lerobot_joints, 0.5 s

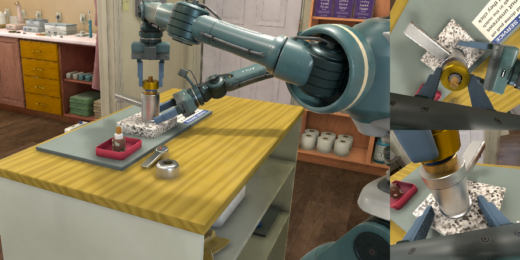R joints 83 -18 -118 38 -16 10 -61, 600 266 57, 40 81 -43, 89 -45 0, 81. L joints 106 30 -109 52 -72 90 165, 608 283 162, 1 0 -100, -57 -82 0, 48. Torso joints 335. Base. Camera -462 952 442, 74 -59 -32, -61 -79 3
{"right_j1.pos": 83.2, "right_j2.pos": -17.5, "right_j3.pos": -117.7, "right_j4.pos": 38.3, "right_j5.pos": -16.2, "right_j6.pos": 9.7, "right_j7.pos": -60.7, "right_grip.pos": 74, "left_j1.pos": 106.2, "left_j2.pos": 29.8, "left_j3.pos": -109.4, "left_j4.pos": 51.7, "left_j5.pos": -72.1, "left_j6.pos": 89.8, "left_j7.pos": 164.8, "left_grip.pos": 44, "t1.pos": 334.7, "forward.pos": 0.0, "left.pos": 0.0, "turn_left.pos": 0.0}

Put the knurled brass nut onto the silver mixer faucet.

{"right_j1.pos": 82.7, "right_j2.pos": -18.6, "right_j3.pos": -119.4, "right_j4.pos": 36.5, "right_j5.pos": -16.2, "right_j6.pos": 11.0, "right_j7.pos": -60.0, "right_grip.pos": 74, "left_j1.pos": 105.6, "left_j2.pos": 29.7, "left_j3.pos": -109.4, "left_j4.pos": 50.2, "left_j5.pos": -72.1, "left_j6.pos": 89.9, "left_j7.pos": 163.5, "left_grip.pos": 35, "t1.pos": 333.8, "forward.pos": -0.1, "left.pos": 0.1, "turn_left.pos": 0.0}
